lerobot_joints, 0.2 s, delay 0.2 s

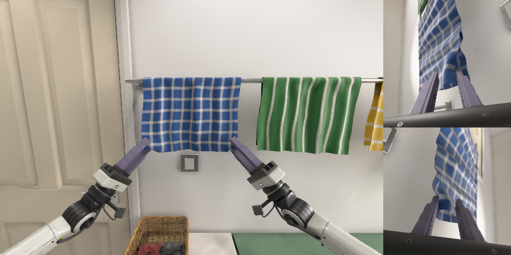R joints 49 46 -45 90 -139 -30 -97, 641 -187 1275, 57 54 63, -77 6 64, 37. L joints 58 39 -55 81 -143 -34 -90, 654 117 1273, 48 -61 63, 77 -6 -64, 36. Torso joints 373. Base. Head -4 8. Camera 162 -7 1403, 99 -7 -14, -7 -100 0
{"right_j1.pos": 49.5, "right_j2.pos": 46.5, "right_j3.pos": -45.1, "right_j4.pos": 89.7, "right_j5.pos": -139.1, "right_j6.pos": -29.9, "right_j7.pos": -96.7, "right_grip.pos": 29, "left_j1.pos": 58.0, "left_j2.pos": 38.5, "left_j3.pos": -54.5, "left_j4.pos": 81.4, "left_j5.pos": -143.2, "left_j6.pos": -34.3, "left_j7.pos": -90.1, "left_grip.pos": 28, "t1.pos": 372.7, "forward.pos": 0.0, "left.pos": 0.0, "turn_left.pos": 0.0, "pan.pos": -4.0, "tilt.pos": 8.0}

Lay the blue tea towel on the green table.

{"right_j1.pos": 50.3, "right_j2.pos": 45.8, "right_j3.pos": -46.1, "right_j4.pos": 87.8, "right_j5.pos": -139.7, "right_j6.pos": -31.0, "right_j7.pos": -95.9, "right_grip.pos": 15, "left_j1.pos": 58.9, "left_j2.pos": 37.8, "left_j3.pos": -55.8, "left_j4.pos": 79.2, "left_j5.pos": -143.1, "left_j6.pos": -35.6, "left_j7.pos": -89.8, "left_grip.pos": 14, "t1.pos": 372.0, "forward.pos": -0.2, "left.pos": 0.0, "turn_left.pos": 0.0, "pan.pos": -4.0, "tilt.pos": 8.0}
